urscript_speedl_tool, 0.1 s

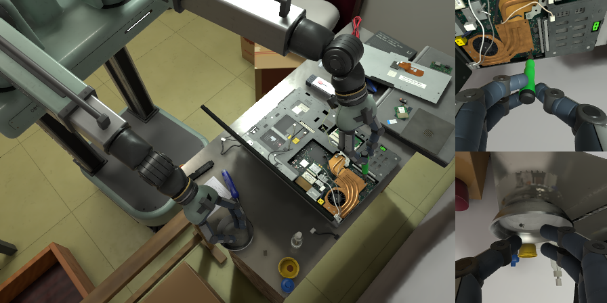R -60 792 220, 61 71 -36, 50 1 87, 20, tips 0 -19 146, 12 18 147, -12 18 147. L 245 695 361, 31 86 -41, 86 -7 50, 6, tips 0 11 145, 12 -11 146, -12 -14 147. Camera 828, -8 87 48, 100 10 0

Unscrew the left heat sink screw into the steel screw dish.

speedl(in_tool([0.000, 0.000, 0.000, 0.00, 0.00, 0.00]), a=5) # right
rq_move(215) # right
set_thumb([0.000, 0.000, 0.000]) # right
set_index([0.000, 0.000, 0.000]) # right
set_middle([0.000, 0.000, 0.000]) # right
speedl(in_tool([-0.003, 0.005, 0.000, 0.30, 0.02, 1.00]), a=5) # left
rq_move(255) # left
set_thumb([0.000, 0.000, 0.000]) # left
set_index([0.000, 0.000, 0.000]) # left
set_middle([0.000, 0.000, 0.000]) # left
